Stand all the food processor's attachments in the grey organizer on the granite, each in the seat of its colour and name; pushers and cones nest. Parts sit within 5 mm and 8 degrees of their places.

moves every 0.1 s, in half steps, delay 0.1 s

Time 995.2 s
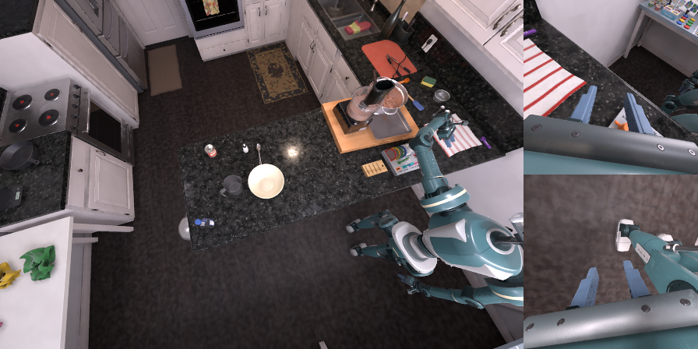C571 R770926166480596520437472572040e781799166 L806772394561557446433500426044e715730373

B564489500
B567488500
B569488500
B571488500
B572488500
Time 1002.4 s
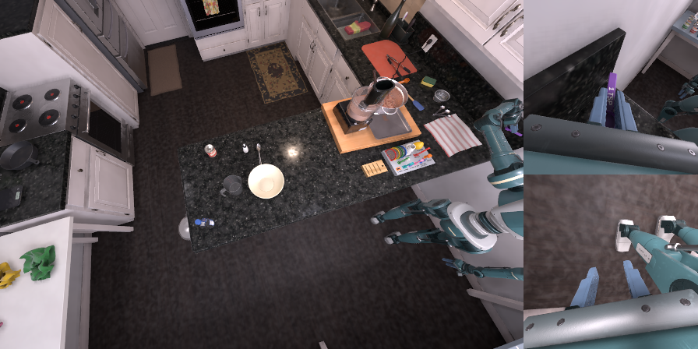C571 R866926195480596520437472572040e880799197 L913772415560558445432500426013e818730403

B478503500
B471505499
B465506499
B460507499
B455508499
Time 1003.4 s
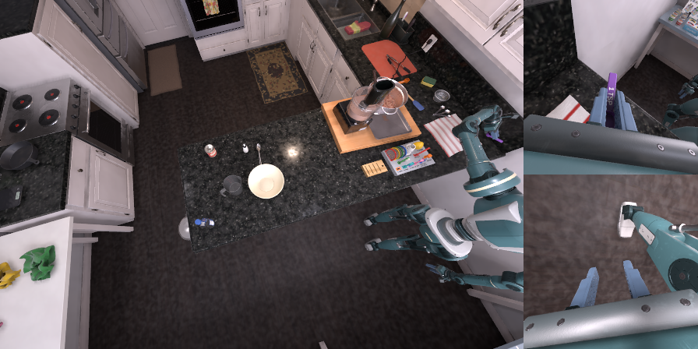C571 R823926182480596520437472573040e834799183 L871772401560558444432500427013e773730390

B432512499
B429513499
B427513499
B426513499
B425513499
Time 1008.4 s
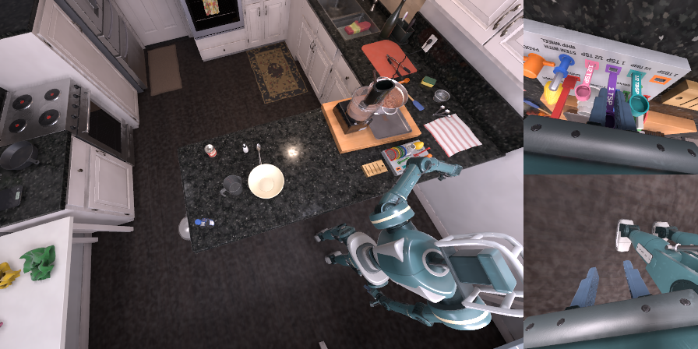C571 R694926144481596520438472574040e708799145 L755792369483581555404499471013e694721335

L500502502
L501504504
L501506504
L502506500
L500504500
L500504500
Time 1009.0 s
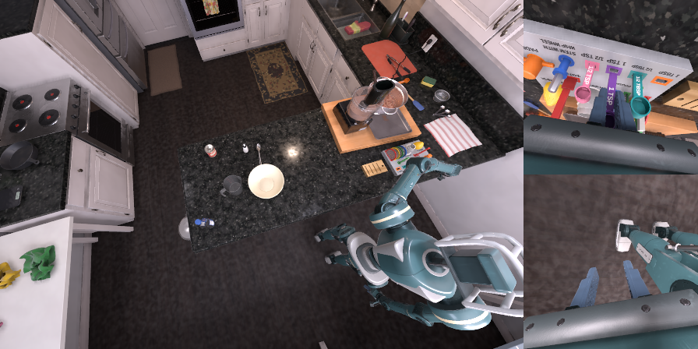C571 R694926144481596520438472574040e708799145 L755793369483581555404499471013e695722335

hold
hold
hold
L500502500
L500504500
L500504500
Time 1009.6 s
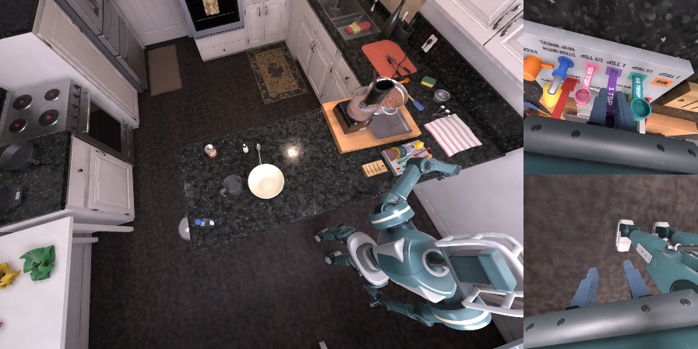C571 R694926144481596520438472574040e708799145 L755794369483581555404499471013e695722335

L500504500
L500506500
L500508500
L500508500
L500508500
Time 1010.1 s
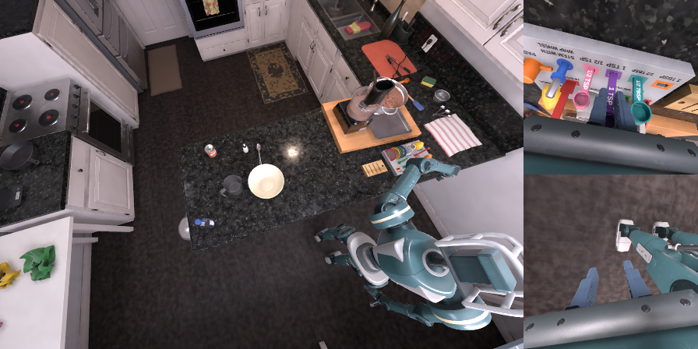C571 R694926144481596520438472574040e708799145 L755795369483581555404499471013e695723335

hold
hold
hold
L500506500
L500512500
L500516500
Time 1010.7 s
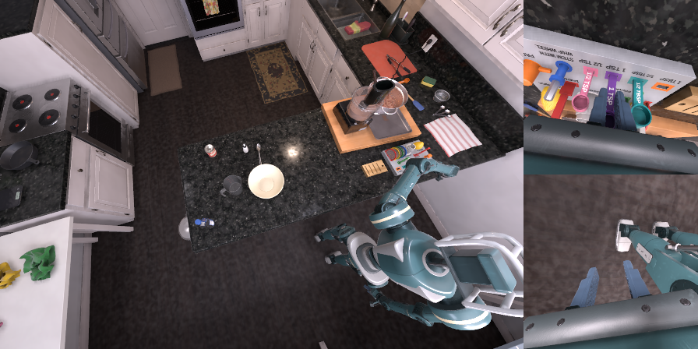C571 R694926144481596520438472574040e708799145 L755797369483581555404499471013e696724334

L500516500
L500514500
L500508500
hold
hold
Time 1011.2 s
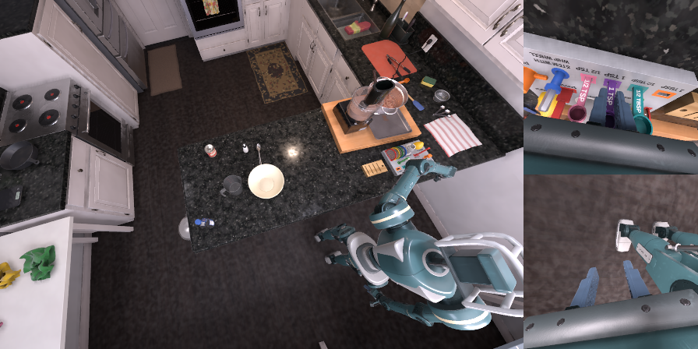C571 R694926144481596520438472574040e708799145 L755800369483581555404499471013e696726334

L500500500500500500510
L500500500500500500507
hold
hold
L500498498
L502490492
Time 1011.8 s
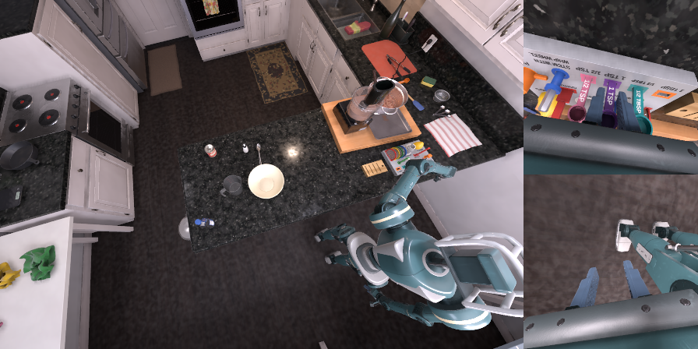C571 R694926144481596520438472574040e708799145 L755800369483581555404499471020e696726334

L503478484
L507466479
L508460473
L508458471
L508462473
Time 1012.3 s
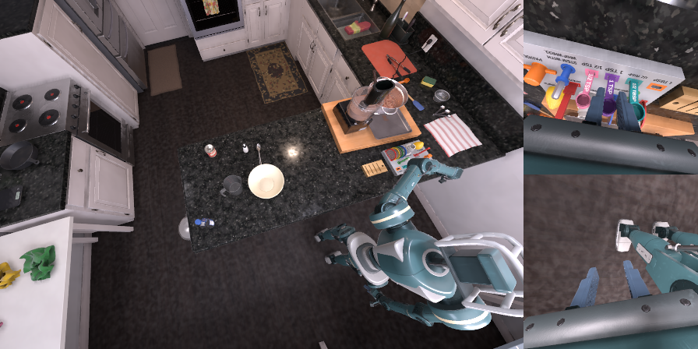C571 R694926144481596520438472574040e708799145 L757792364483581555404500471020e696722334

L506476483
hold
hold
hold
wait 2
Le497516505
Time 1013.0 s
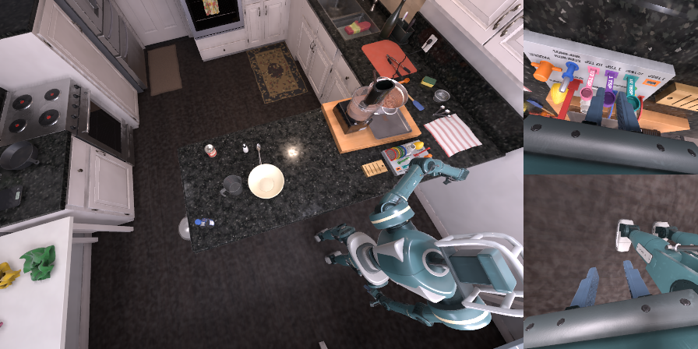C571 R694926144481596520438472574040e708799145 L758788361483581555404499471020e696719333

L502500500e492530510
Le489540512
Le489538512
Le492542507
Le493542505
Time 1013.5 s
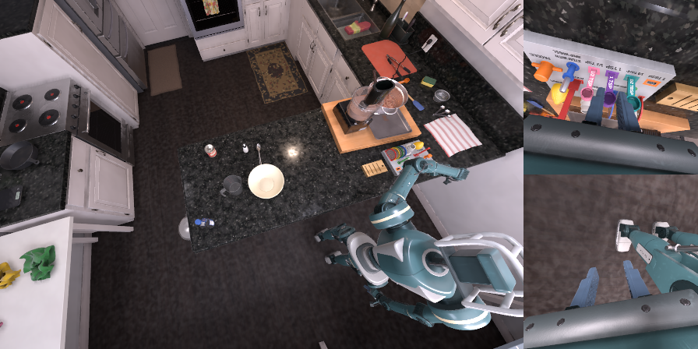C571 R694926144481596520438472574040e709799145 L758788361483582555404499471020e694728336

L500500500e493542503
Le494540501
Le494538499
Le495536497
hold
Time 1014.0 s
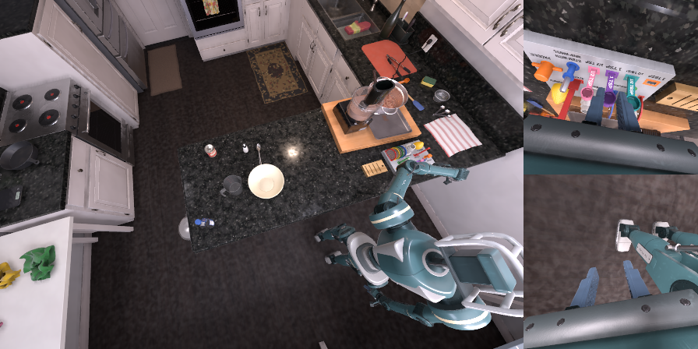C571 R694926144481596520438472574040e709799145 L758788361483582555404499471020e693739336

hold
hold
L500474498500502500530
L498446498498504502500
L495422493493506503500
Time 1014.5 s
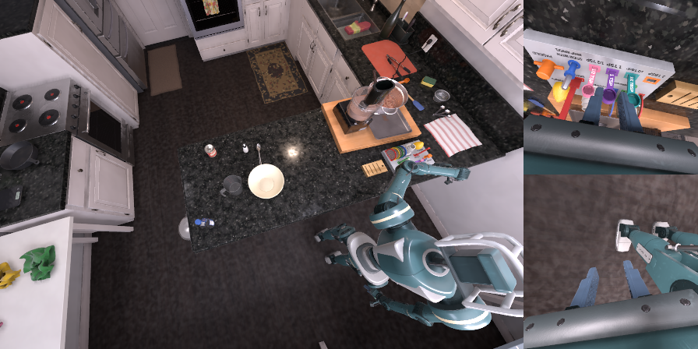C571 R694926144481596520438472574040e708799146 L758785361483582555404499472029e692739336

L492412488491508502500
L486406481487510503500e484446515
L477406473485512505500e481430514
L469410463483516504500e472420516
L461418453480518506500e464420515
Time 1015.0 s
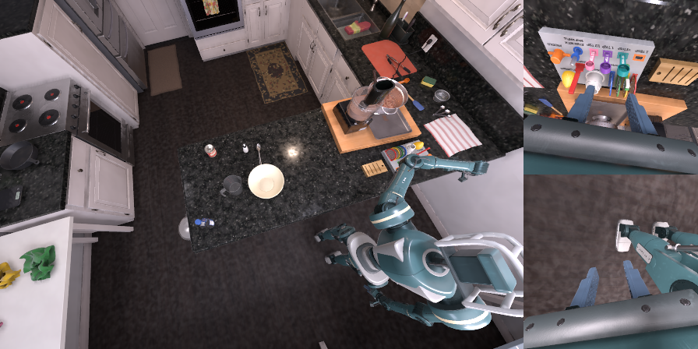C571 R694926144481596520438472574040e709799145 L753759355486587547402494483050e687721340

L453428443478520506500e458424513
L448438436476522505500e452430512
L443448430475522503500e446436511
L440456426475524503500e445440507
L439464421475526503500e444446504
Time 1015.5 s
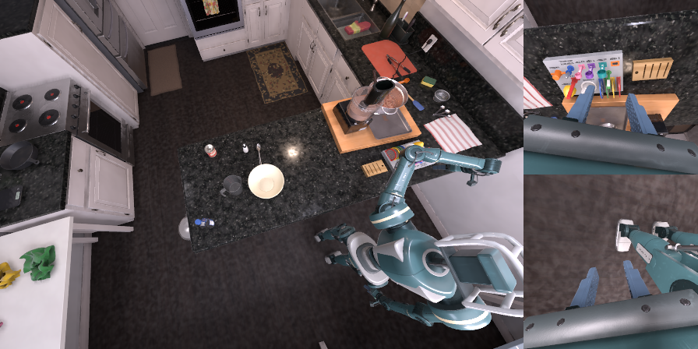C571 R694926144481596520438472574040e709799145 L740743338492595530401490506050e674703343

L438472419473528502500e442454504
L438480419471528500500e443474508
L439486421471530500500
L447492431470530498500
L459494442472530496500
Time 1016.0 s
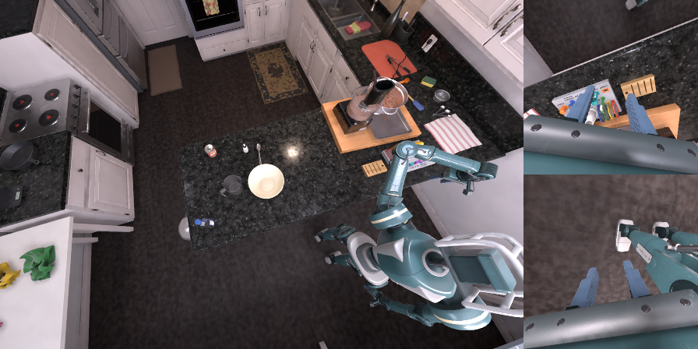C571 R694926144481596520438472574040e709799145 L725738319497599511405494532050e662697345

L477498466482520496500
L493500486492508498500
L500502498
hold
hold
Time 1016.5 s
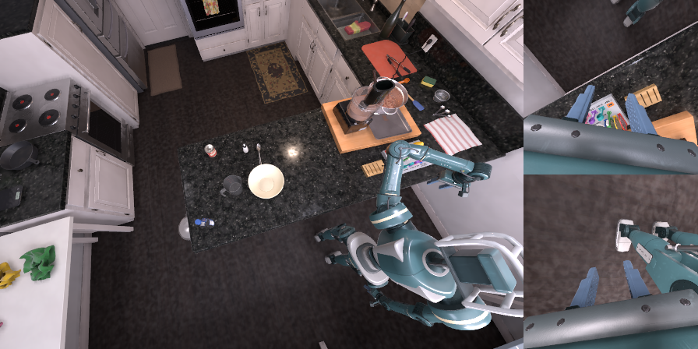C571 R694926144481596520438472574040e709799145 L721738313500600500410500543050e657700347

L500500500
B499500500
B496501500
B490502500
B484504500
B478505500
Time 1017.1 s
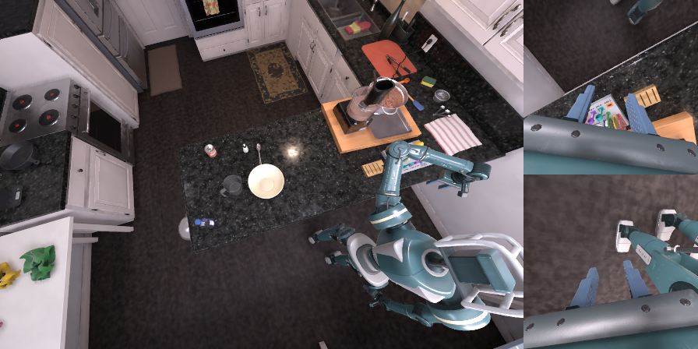C571 R693926143480596520438472574040e707799145 L720738312500600500410500543050e655700347

B473506501
B468506501
B463508501
B458509500
B454510500
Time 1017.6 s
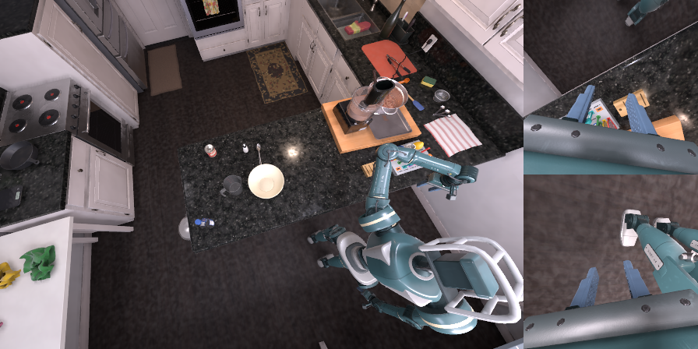C571 R678926140480596520438472574040e692799141 L705738309500600500410500543050e640700343

B450510501
B446511501
B442512501
B438514501
B435514501
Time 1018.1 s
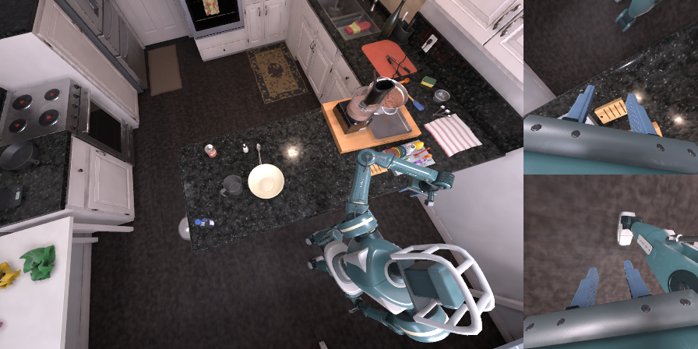C571 R651926133480596520438472573040e665799135 L678738302500600500409500542050e613700336

B433515501
B431515501
B429515501
B427515501
B426516501
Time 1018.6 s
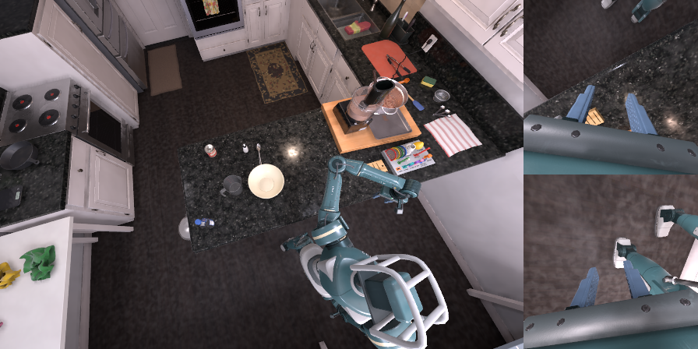C571 R616926124480596520438472573040e630799126 L641738294500600500409500542050e577700328

B426516501
B426516501
B426516501
B425516501
B426515501
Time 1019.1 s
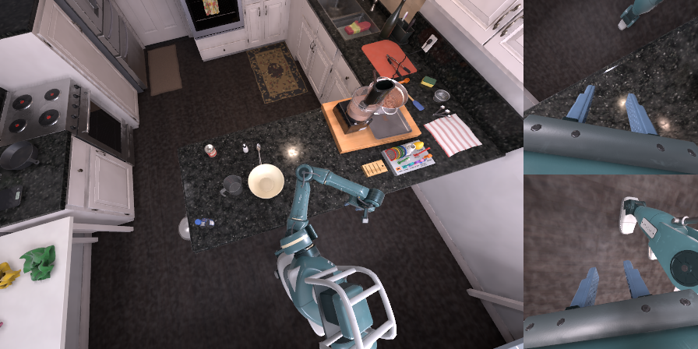C571 R577926115480596520438472573040e591799116 L602738284500600500409500542050e538700318

B428515501
B431515501
B432515501
B435514501
B438513501
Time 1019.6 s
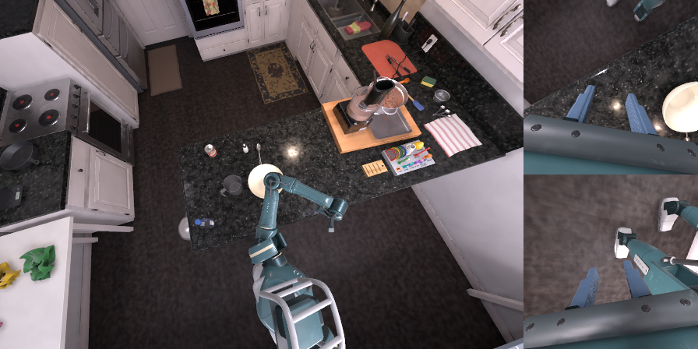C571 R536926104480596520437472573040e548799105 L561738274500600500409500541050e493700306

B441512501
B445512501
B448511500
B453510500
B457509501
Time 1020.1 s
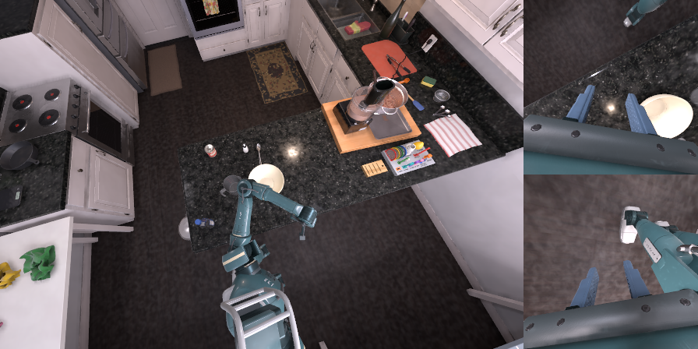C571 R507926096480596520437472573040e519799097 L531738266500600500409500541050e464700298

B462508501
B467507500
B472506500
B477505500
B483504501
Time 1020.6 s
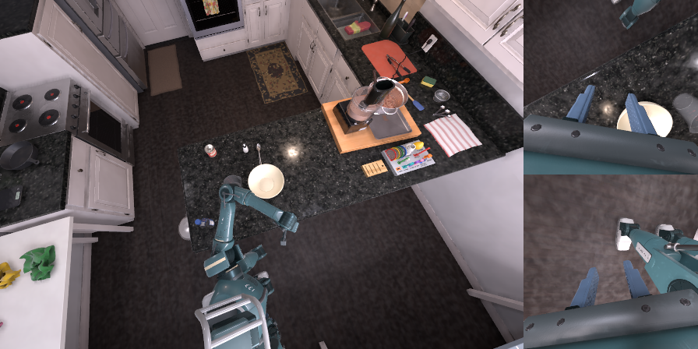C571 R491926092480596520437472572040e505799094 L514738261500600500409500541050e450700295

B488503500
B494501500
B497500500
B495501500
B490502500
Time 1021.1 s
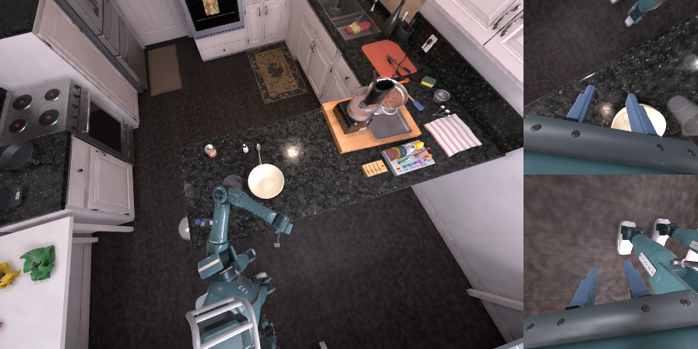C571 R485926090480596520437472572040e499799092 L509738260500600500409500541050e444700293

B484504500
B478505500
B472506500
B467506500
B463507500
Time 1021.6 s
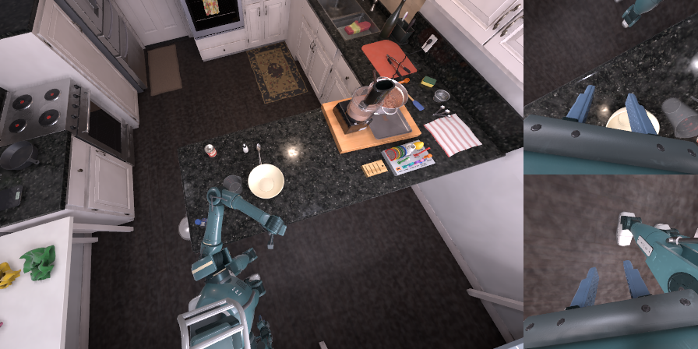C571 R476926088480596520437472572040e491799090 L500738258500600500409500541050e435700291

B459508500
B454510500
B449511500
B445511500
B442512500
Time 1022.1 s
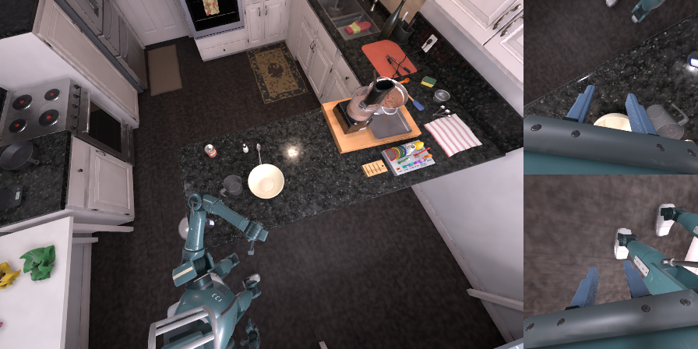C571 R451926081480596520437472572040e462799082 L475738251500600500409500541050e407700283

B438513500
B435513500
B433513500
B431514500
B429515500
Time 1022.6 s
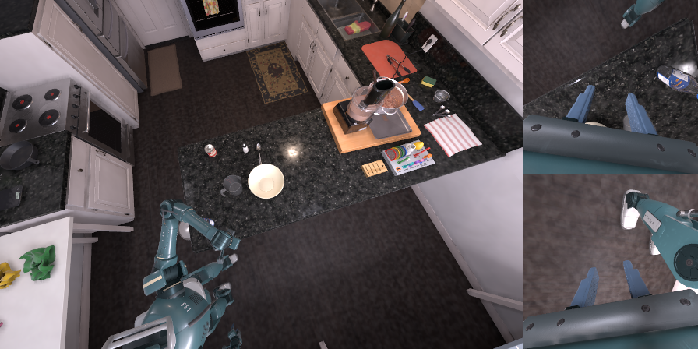C571 R421926073480596520437472572040e436799074 L445738242500600500409500541050e380700275

B427515500
B425515500
B425516500
B425516500
B425515500
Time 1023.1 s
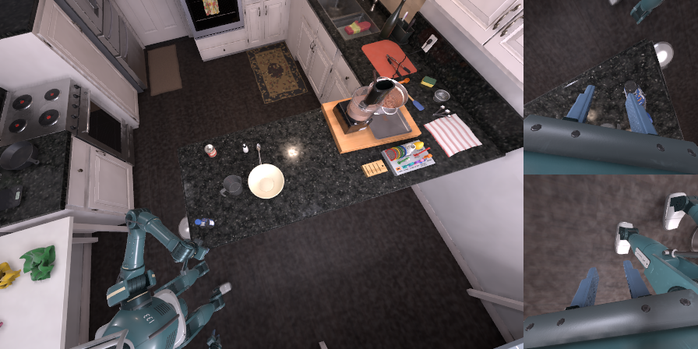C571 R383926062480596520437472572040e398799064 L407738232500600500409500541050e342700265

B426515500
B427515500
B428515500
B430514500
B432514500
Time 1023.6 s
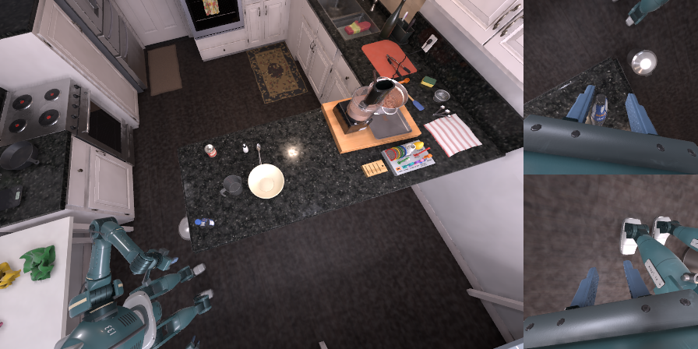C571 R345926052480596520437472572040e359799053 L368738221500600500409500541050e304700254

B436513500
B438513500
B442512500
B445511500
B449510500
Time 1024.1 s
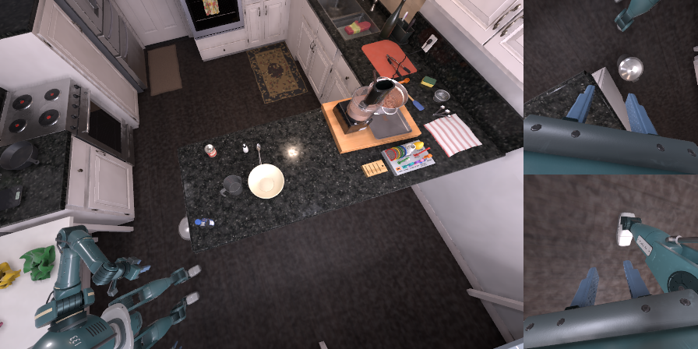C571 R311926042480596520437472572040e326799044 L335738212500600500409500541050e270700245

B453510500
B458509500
B463508500
B468507500
B473506500
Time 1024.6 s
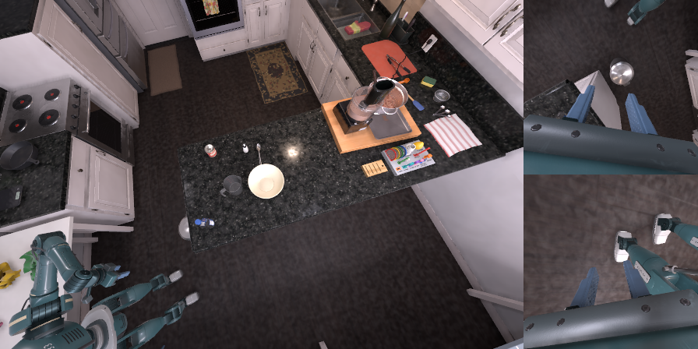C571 R286926035480596520437472572040e299799037 L310738205500600500409500541050e244700238

B478504500
B483503500
B489502500
B495501500
hold
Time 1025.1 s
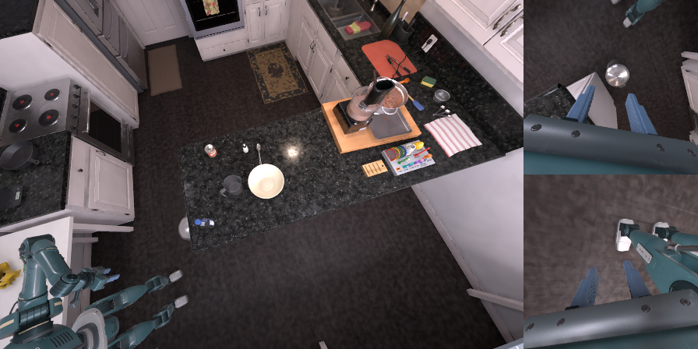C571 R277926033480596520437472572040e291799034 L300738202500600500409500541050e236700235

hold
hold
hold
hold
B499502498
B498504496
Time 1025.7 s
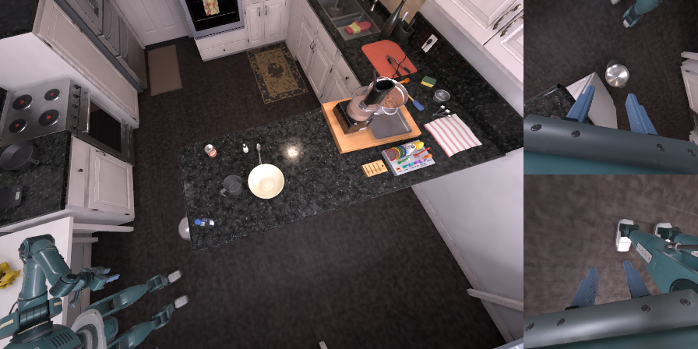C571 R277926033480596520437472572040e292799035 L301738202500600500409500541050e236700235

B497507494
B496509492
B495512489
B494515486
B493518484
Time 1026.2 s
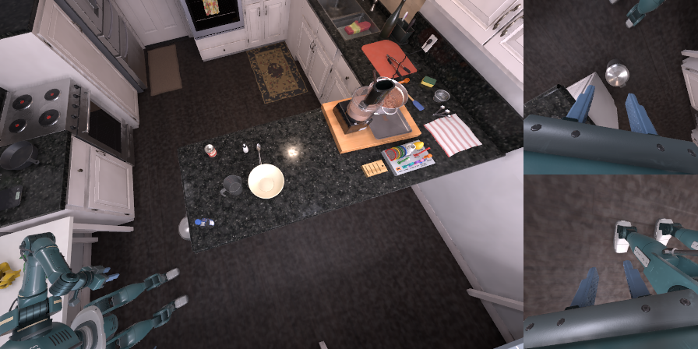C571 R272926035481596520439472574040e286799036 L300738203500600500410500543050e236700238

B492520482
B491522480
B491524478
B490526476
B489528474
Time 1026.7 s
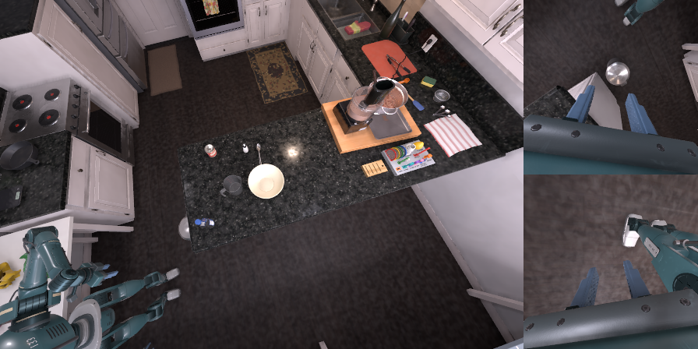C571 R258926040482596521444472578040e273799041 L298738207500600500413500549050e236700246

B488530472
B487532470
B487534469
B487536468
B486537467
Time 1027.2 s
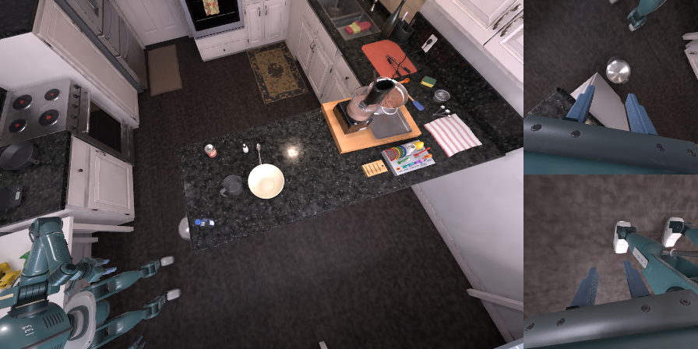C571 R238926051485596523452472583040e253799050 L295738212500600500419500558050e238700258

B485538465
B485539464
B485540463
B484541463
B484541462
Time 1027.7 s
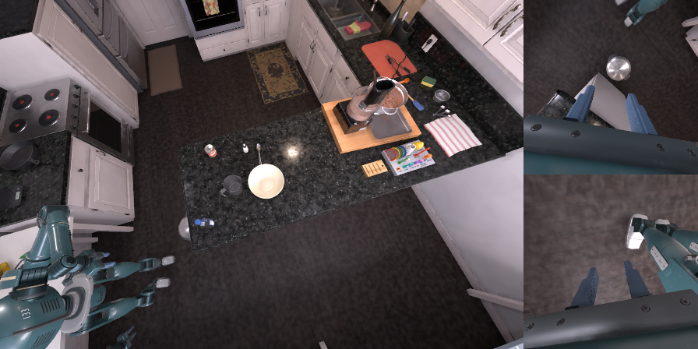C571 R216926067488596525464472589040e230799064 L293738219500600500427500568050e242700272

B484541462
B484542462
B484542462
B484542462
B485541462
